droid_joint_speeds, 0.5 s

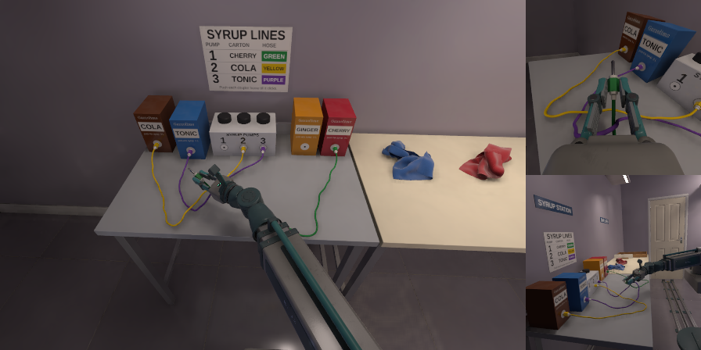R joints -28 86 11 3 77 -26 87, 602 401 950, 59 79 -16, 81 -55 22, 19. Torso joints 530. Base. Head 2 44. Camera 37 173 1523, 72 3 -70, 4 -100 0

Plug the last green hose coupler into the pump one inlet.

[-0.14, -0.05, 0.028, 0.028, 0.78, 0.80, -0.49, 1.00, 0.000, 0.000, 0.000, 0.000, 0.00, 0.00]
